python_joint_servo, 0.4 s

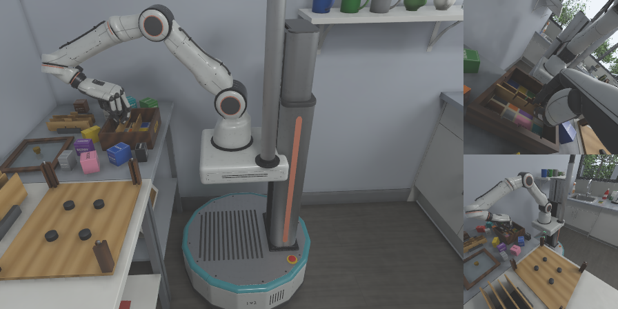R joints 6 36 80 -62 147 117, 506 -78 877, -18 1 -98, -98 3 18, 0, tips 21 55 176, 33 74 178, 8 75 177, -14 61 80, -31 59 72. Torso joints 394. Base. Camera 106 1062 1441, -3 -83 -55, -100 5 -1
arm.servo_j([0.099, 0.620, 1.388, -1.090, 2.564, 2.037])
arm.gripper.move(0.000)
arm.move_thumb(0.021, 0.055, 0.176)
arm.move_index(0.033, 0.074, 0.178)
arm.move_middle(0.008, 0.075, 0.177)
arm.move_ring(-0.014, 0.061, 0.080)
arm.move_little(-0.031, 0.059, 0.072)
torso.move(0.394)
base.move(0.000, 0.000, 0.000)

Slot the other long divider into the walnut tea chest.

arm.servo_j([0.098, 0.632, 1.395, -1.060, 2.526, 2.069])
arm.move_thumb(0.022, 0.076, 0.167)
arm.move_index(0.031, 0.065, 0.174)
arm.move_middle(0.008, 0.066, 0.173)
arm.move_ring(-0.014, 0.061, 0.079)
arm.move_little(-0.030, 0.059, 0.073)
